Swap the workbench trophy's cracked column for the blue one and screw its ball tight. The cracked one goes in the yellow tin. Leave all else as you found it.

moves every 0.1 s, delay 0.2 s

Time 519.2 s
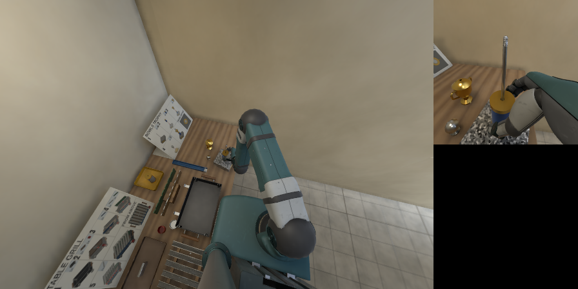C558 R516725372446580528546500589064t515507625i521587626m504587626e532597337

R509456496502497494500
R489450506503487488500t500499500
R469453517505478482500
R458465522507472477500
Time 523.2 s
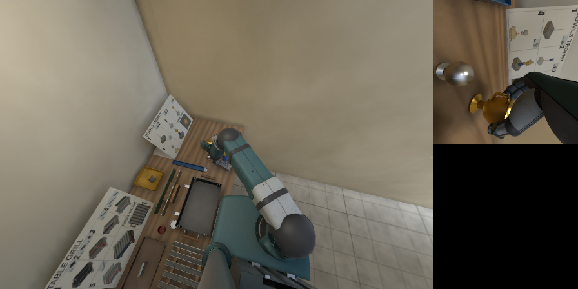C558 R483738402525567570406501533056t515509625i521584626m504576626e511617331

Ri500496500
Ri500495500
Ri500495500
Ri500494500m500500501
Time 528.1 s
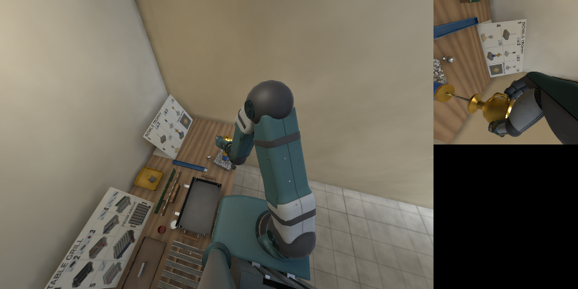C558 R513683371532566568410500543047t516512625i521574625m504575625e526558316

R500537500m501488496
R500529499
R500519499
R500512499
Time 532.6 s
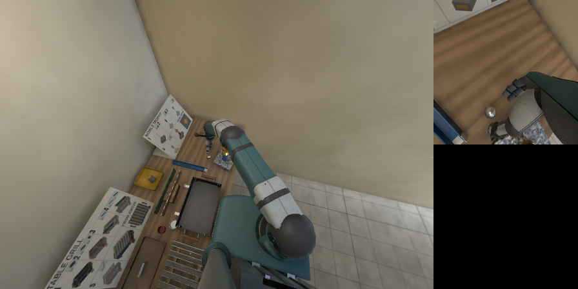C558 R484734386493579440510561579060t515509624i521584626m504584625e515617333

hold
R500507498t500505500i500496500m500495500
R499516495500499500500
R499525490t500505500i500496500m500495500
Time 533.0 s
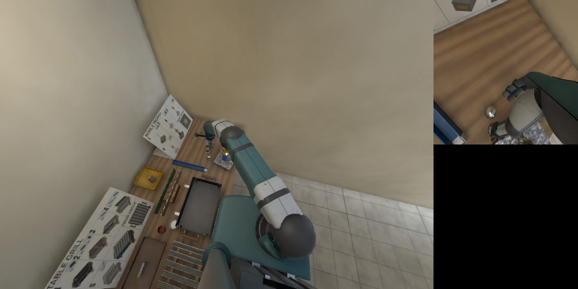C558 R483735386493580440510560579058t515510624i521584626m504583625e515617333

R498528487500498500500t500504500i500495500m500495500
R498525487t500504500i500495500m500495500
R499518488t500504500i500495500m500495500
R500510492t500504500i500494500m500495500
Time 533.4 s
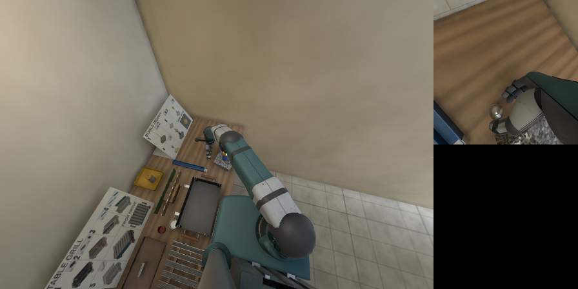C558 R483745381494579440508561579046t515516624i521578626m504577625e514624331

Rt500504500i500494500m500495500
Rt500504500i500494500m500495500
Rt500504500i500493500m500495500
Rt500504500i500493500m500495500
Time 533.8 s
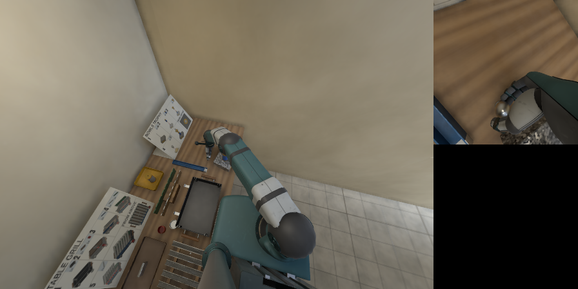C558 R483748379494580440508561579035t515520624i521571626m504571625e513625331

R500500500t500504500i500493500m500495500
Rt500504500i500493500m500495500
R500500500500499500500t499500500i500498499m500495500
Rt500504499i500495498m500499499
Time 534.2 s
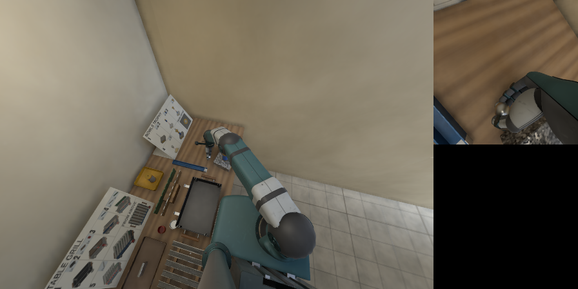C558 R483748379494580440508561579027t515523625i521564626m505565626e513625331

Rt501512497i499492497m500498498
Rt502520495i499488497m500496498
Rm500495498
R500498500i499488496
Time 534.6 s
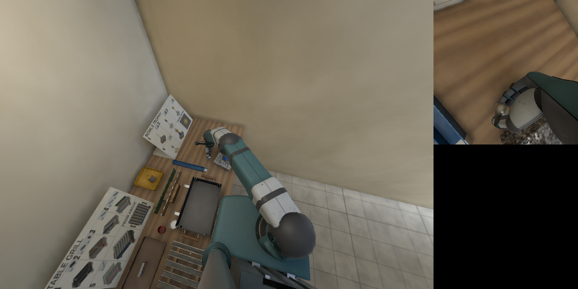C558 R483748379495580440507561579024t515524624i521563625m504564625e513625331

R500491500t501517496
R500481500500498500500
R501469500500490500500
R502461499500480500500
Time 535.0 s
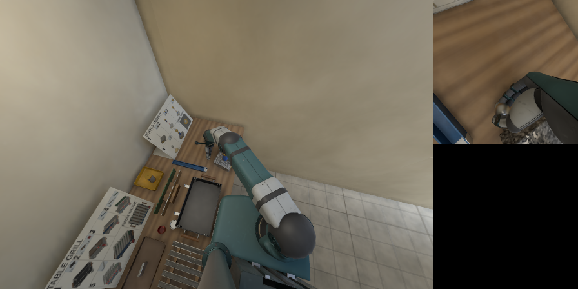C558 R483744379495580440507560579024t515525624i521562626m504564625e513621331

R503461499500470500500t502520495i500486496m500494498
R503466497500464500500
R504470497499461500500
R504471497499460500500i499486495
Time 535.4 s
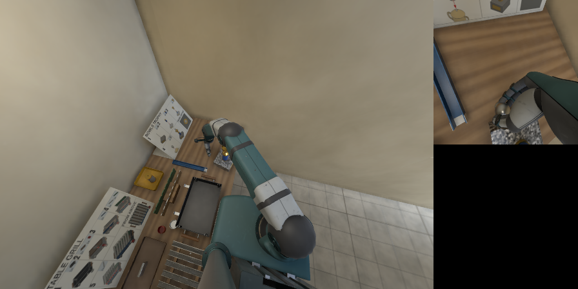C558 R484729379518580443476560577023t515525624i522562626m504564625e512607331

R505472496499460500500
R504472496500460500500
R505472495500460500500
R505472495499460500500
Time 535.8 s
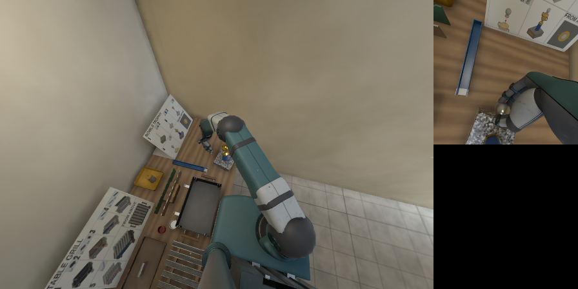C558 R487718378546580461439560552023t515525624i522562626m504564625e511596329

R506472495499460500500
R507472495499460500500
R508473494499461500500
R509473494500461500500
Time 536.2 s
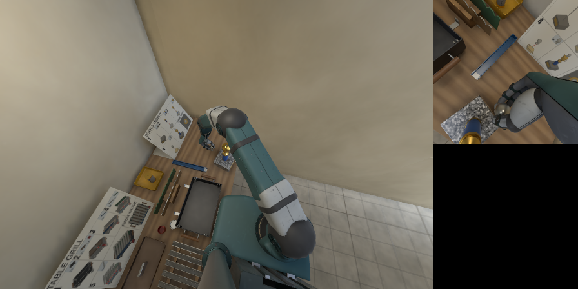C558 R490706377560580493421560510023t515525624i522562626m504564625e511585326

R510473494500461500500
R510474494499462500500t503520494
R512475494499463499500
R513475495499463500500
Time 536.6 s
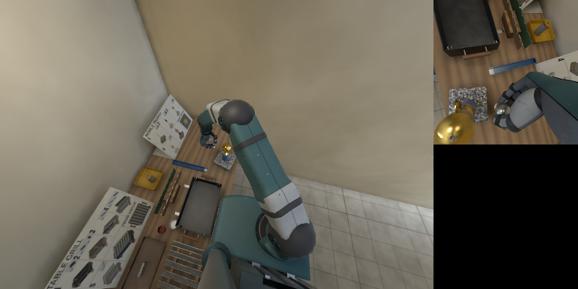C558 R494696376555580525427560467023t515525624i522562626m504564625e513573321

R515476495500463500500
R517477495500464500500
R520480494500465500500
R523483494499466500500
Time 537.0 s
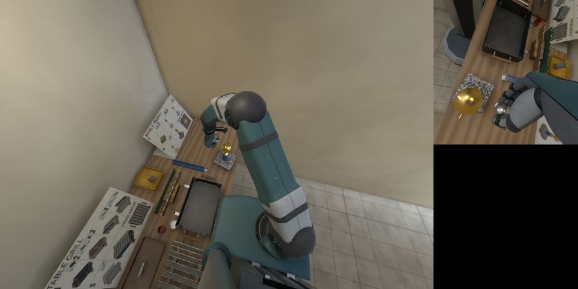C558 R499686375535580550454561435023t515525624i522562626m504564625e518562316

R527487493499470500500
R529492493499476500500
R526499494500485500500
R521504495500493500500
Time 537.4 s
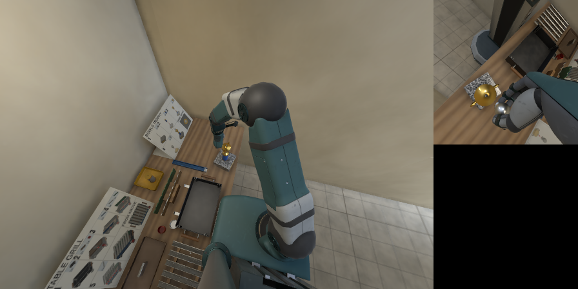C558 R509680372511580559485560422023t515525624i522562626m504564625e525554312

R512504498
hold
hold
Rt504520495i498486495
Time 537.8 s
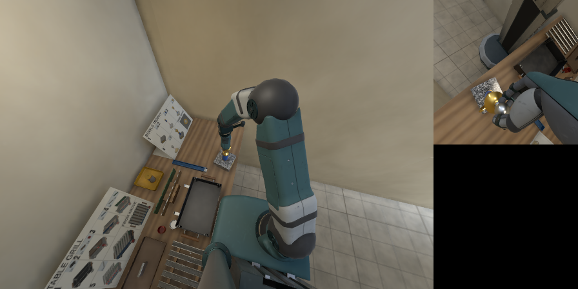C558 R514681371507580560490560421023t515525624i522562626m504564625e528553311

R501500500
R501504500
R502509500
R501509500
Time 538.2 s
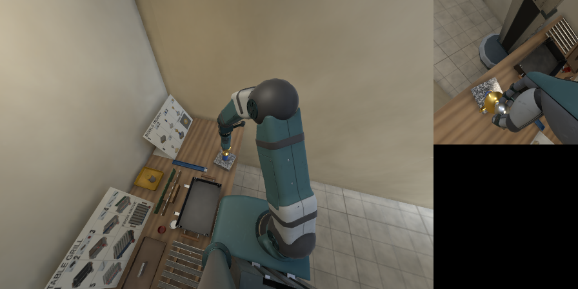C558 R514682371508580560490560421023t516525624i521562626m504564625e528553312

R501506500
R500505500
R500505499
R500503500
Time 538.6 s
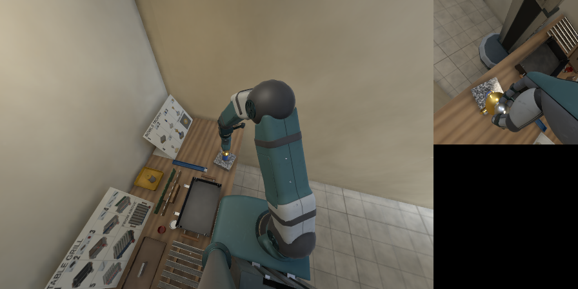C558 R515685371508580560490560421023t516525624i521562626m504564625e528555314

Rt501520494
hold
hold
R498500501500514500500
R496500501500528500500
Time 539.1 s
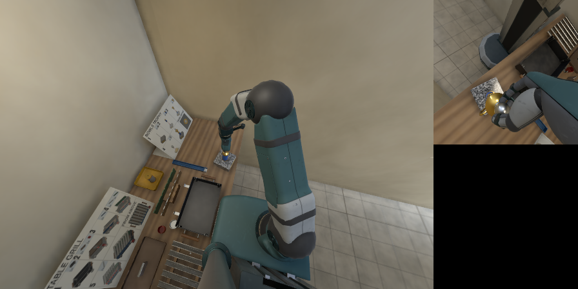C558 R515686371508580560490561421023t517525624i521563626m504564625e527555314

R494500501499542500500
R493500502499551500500
R493500503500556500500
R494500504500557500500
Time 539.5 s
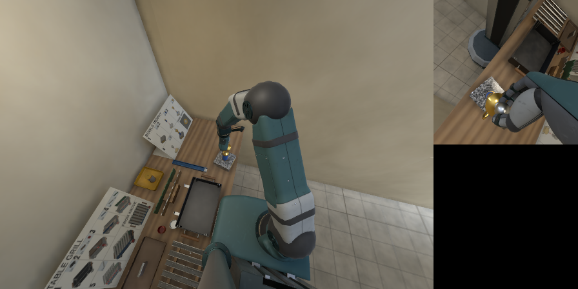C558 R514686371532580551457560433023t516525624i521563626m504564625e525557315

R495500506500559500500
R496500507500560500500
R498500507500560500500
R499500508500561500500
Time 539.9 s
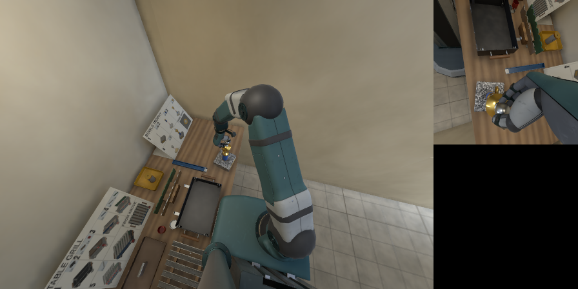C558 R513686371559580511421560486023t516525624i521563626m504564625e525562319

R501500508500562500500t501519495
R503500508501562500500
R504500507501562500500
R506500505501562500500
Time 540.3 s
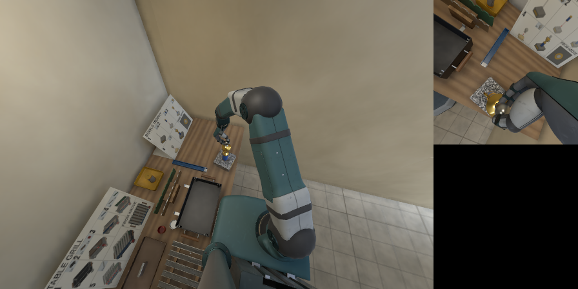C558 R513686372547579461439561550023t515525624i521563626m504564625e528564322

R507500504501562500500
R507500502501561500500
R508500501501561500500
R508500499500561500500
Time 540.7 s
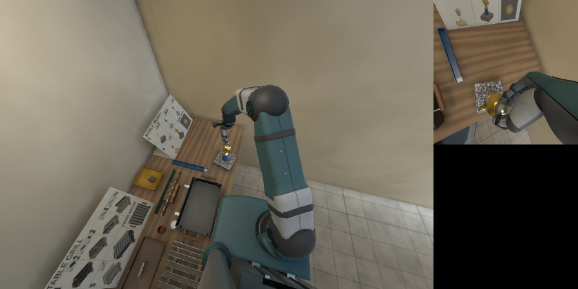C558 R513686374500580440500560580023t515525624i521562626m504564625e532563322

R507500497500560500500
R507500496500559500500
R506500495500558500500
R504500493500557500500
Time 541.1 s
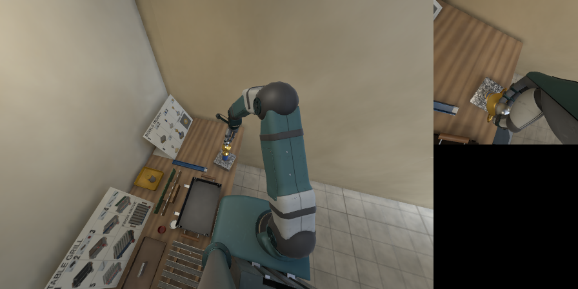C558 R514686374455580461560560552023t514525624i521562626m504564625e535559319

R503500493500556500500
R501500493500555500500
R500500492500555500500
R499500493500553500500
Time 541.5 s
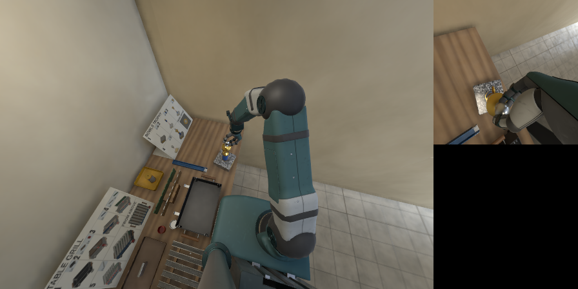C558 R516686373440580506579560493023t515525624i521562626m504564625e535556316

R498500494500546500500
R498500495499536500500
R498500498499520500500
R499500499
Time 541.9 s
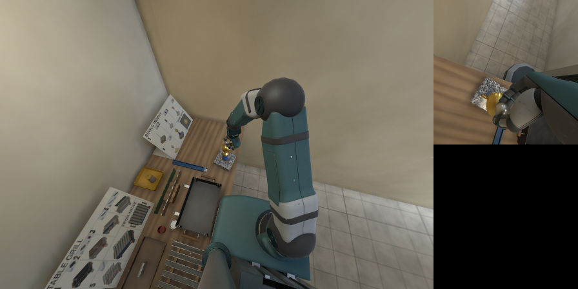C558 R516686372457579544556561444023t515525624i521562626m504564625e532554314

R500500500500501500500
hold
hold
Rt502515496i499489496m501495498
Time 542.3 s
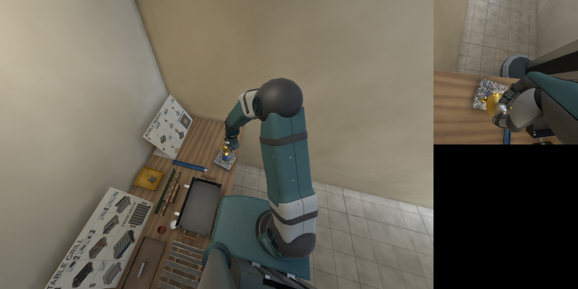C558 R516686372463579548549561437023t515525624i521562626m504564625e532554314

R500500500499499500500t500505499i500496499m500498499
Rt500499500i500501500m500501500
R500500500500497500500t500497500i500503500m500503500
R500500501500486500500t500495500i500505500m500505500
R501500502500473500500t500494500i500511499m500509500
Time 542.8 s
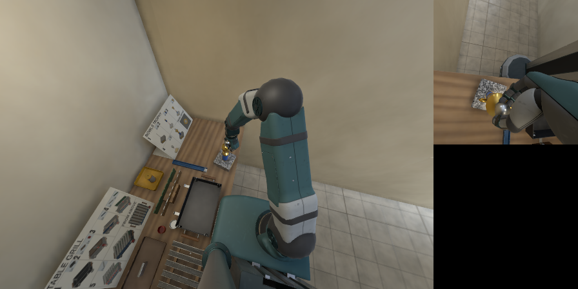C558 R516686372462580547550560438027t515523624i521564626m504566625e532554314

R501499504500460500500t500496500m500506500
R501499506500452500500t501500500i500505499
R501499506500447500500t500502500
R500500506500445500500i500499500
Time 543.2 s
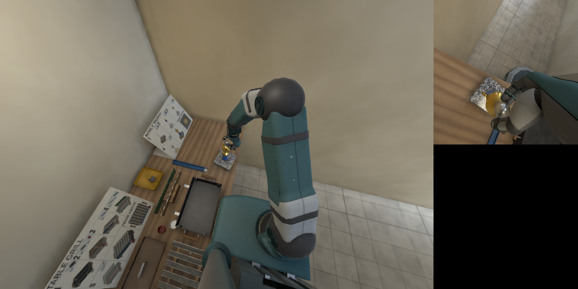C558 R515686373444580522574560471040t515518624i521574625m504573625e534555316

R498500506500444500500
R497500506500444500500t500501500
R496499505500443500500
R495499505500442500500
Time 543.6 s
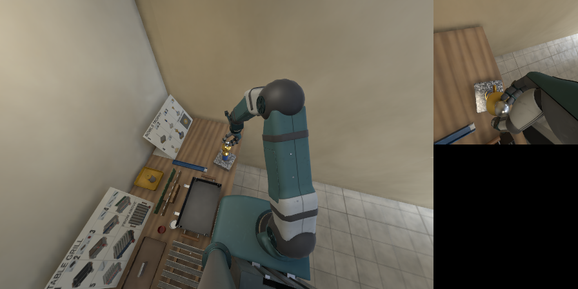C558 R515686373445580476573560532038t515520624i521573625m504573625e535558319

R494500503500441500500
R494500502500440500500
R494500501500439500500
R493500500500439500500
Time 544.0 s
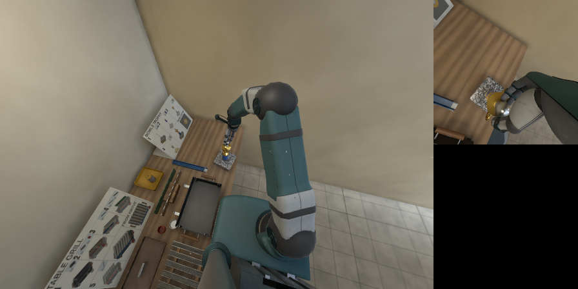C558 R514686373481580443526561575037t515521624i521573625m504573625e533562321

R493500497500439500500
R494500496500438500500
R496499495500438500500
R497500494500438500500
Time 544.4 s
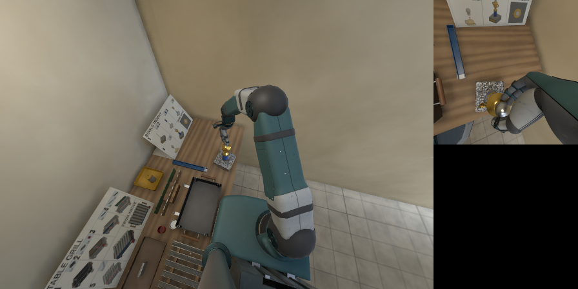C558 R513686373531580448458560568037t515521624i521573625m504573625e529564322

R498500493500439500500
R499500493500439500500
R501500493500439500500
R502500493500440500500
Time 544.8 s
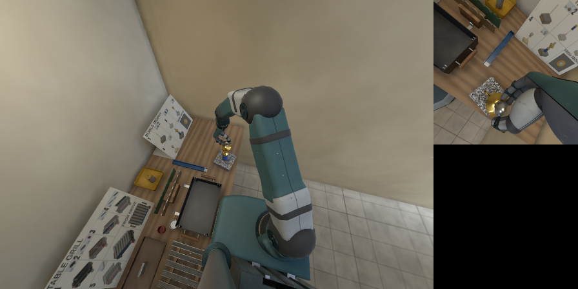C558 R513686372559580491421560512037t515521624i521573625m504573625e526562319

R503499494500441500500
R504500495500442500500
R505500496500443500500
R506500497500445500500
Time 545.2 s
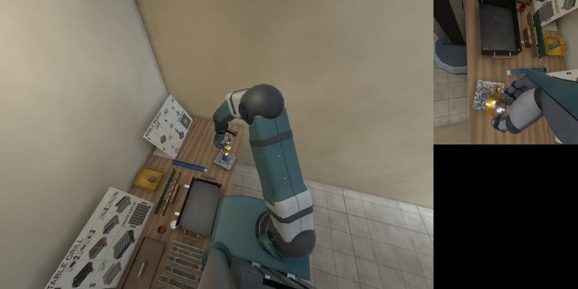C558 R514686371546580539439560449037t515521624i521573625m504573625e525558316

R506499498500452500500
R504500500500463500500
R502500500499479500500
R501500500
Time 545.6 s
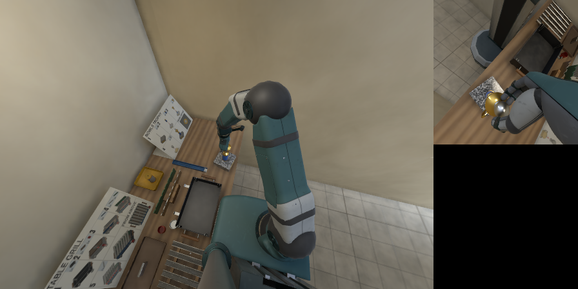C558 R514686371512580560484561422037t515521624i521573625m504573625e527556314

R500500500500499500500
hold
hold
Rt500504500i500496500m500495500
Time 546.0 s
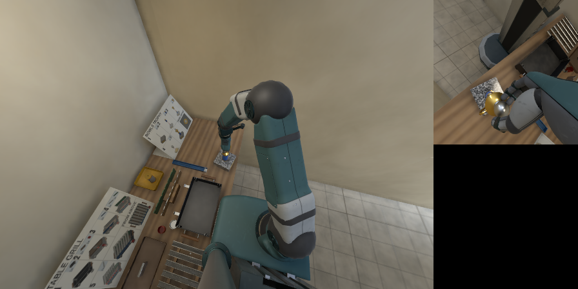C558 R514686371508580560490560421037t515521624i521573625m504573625e527555314

R500500500500501500500
Rt500504500i500496500m500495500
R500499500500502500500t500504500i500496500m500495500
Rt500499500i500496500m500495500
Ri500496500m500495500
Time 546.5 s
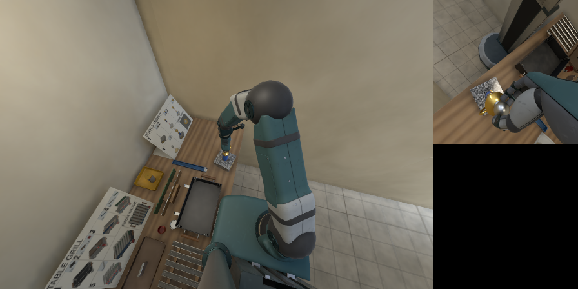C558 R514686371508580560489560421029t515524624i521569625m504568625e527555314

R500500500500501500500t500501500i500501500m500499500
R500500500500504500500t501508499i500497499m500498499
R499500501500515500500t501515497i500493498m500496498
R497500501500527500500t502518495i500490497m501494497
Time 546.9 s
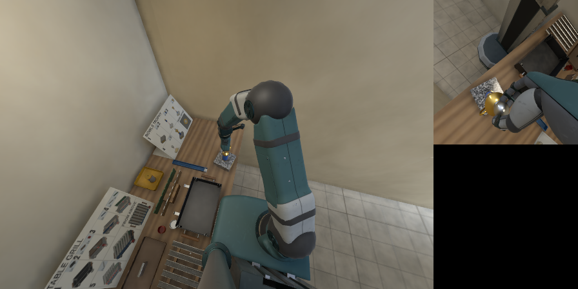C558 R514686371510580560487560421027t515524624i521567625m504565626e527555314

R496500501500541500500t502513497i500492498
R495500502500551500500t502513497
R495500503500556500500m500494498
R496500504500557500500t502515496i499491498m500493498
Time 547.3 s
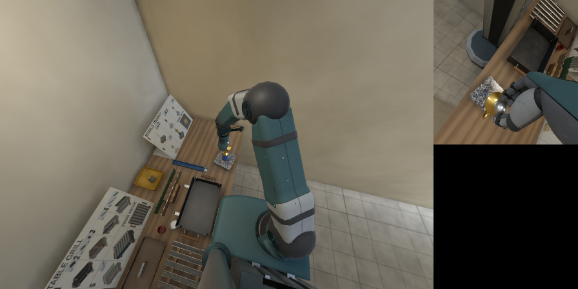C558 R514686371534580549454560435024t514527624i522566625m504565625e525558315

R497500505500558500500t503517495i499490497
R498500506500559500500t503519495i499489497m500492498
R499500507500560500500
R500500507501561500500
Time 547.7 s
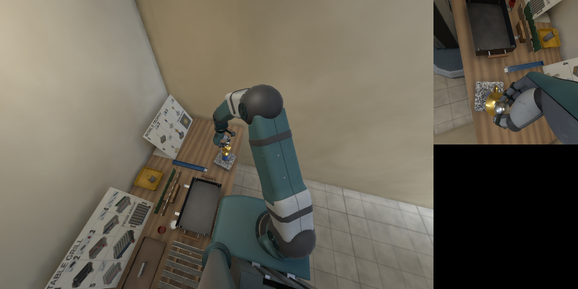C558 R513686372560580509421560488023t514526624i521565625m504565625e525562319

R502500506501562500500
R504500506500562500500
R505500505500562500500
R506500504500562500500
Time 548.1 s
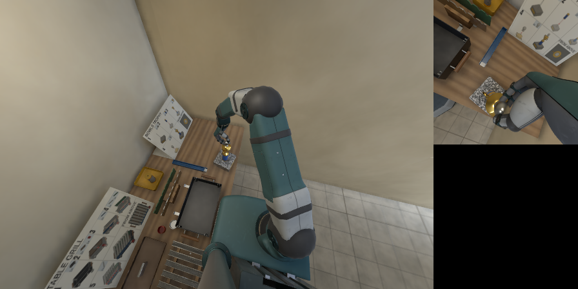C558 R513686373545580460440560553023t514526624i521565625m504564626e528564322

R506500502501561500500t504520494
R506500501501561500500t504518495i499491498m501494498
R506500499500561500500t504520494i499490497m501493497
R506500498500560500500
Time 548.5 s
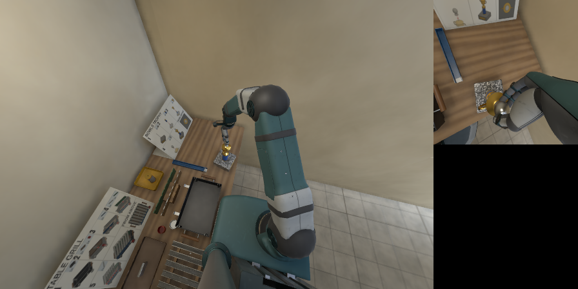C558 R514686373499580440502560580023t514526624i521565625m504564626e533563322

R505500497500559500500
R504500496500558500500
R504500495500558500500
R502500495500556500500
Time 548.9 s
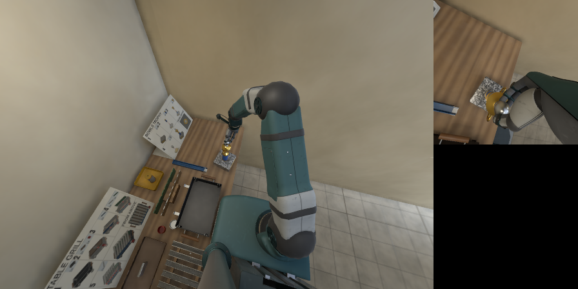C558 R515686373454580461561560551023t514527624i521565625m504565625e535559319

R501500494500555500500
R500500494500555500500
R499500494500554500500
R498500495499552500500
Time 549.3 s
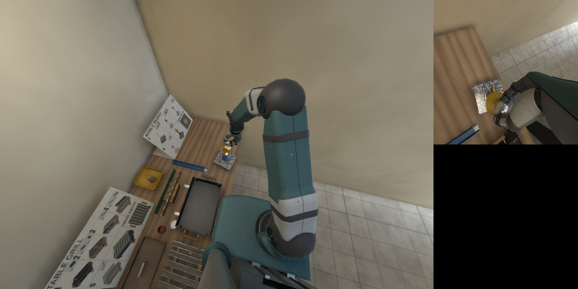C558 R515686373440580506579560492023t515527624i521565625m504565625e534555316

R497500496499545500500t504517495i500491497m500494498
R498500497500536500500t504519494i499489496m500493497
R499500499500521500500
Ri499489497
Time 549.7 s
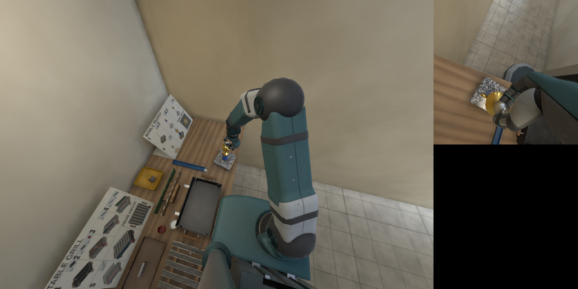C558 R515686372457580543556560444023t515527624i521565625m504565625e532554314

Rt503516496i500491498m500494498
Rt503518495i500489497
Rt503514496i500491498m500495498
Rt501505499i500497499m500498499
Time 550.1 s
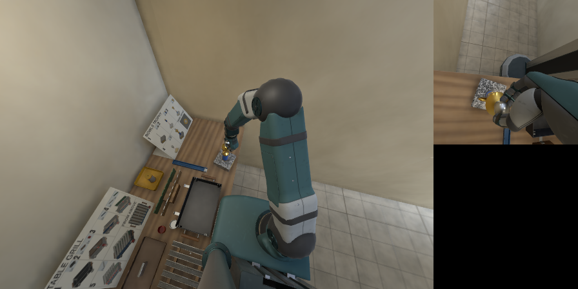C558 R515686372463580548549560437024t515526624i521566625m503565625e531554314

R501500500500499500500t500499500i499501500m500501500
R501500500500498500500t500497500i499503500m500503500
R501500501500496500500t500495500i500505500m500505500
R501500502500486500500t500495500i500507500m501508500
R501500502500474500500t500497500i500504500m501506500
R502500504500461500500i500502500m501503500
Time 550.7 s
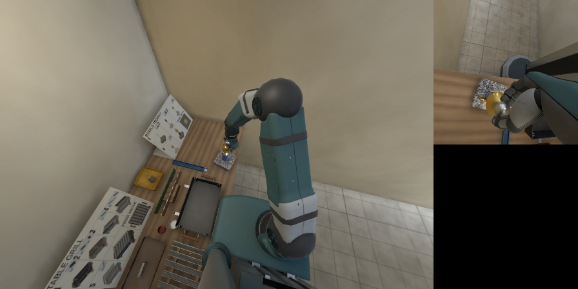C558 R515686372459580544554560442033t515522624i521571625m503570625e532554314

R502500505500451500500
R502500506500447500500
R500500506500446500500
R499500506500445500500
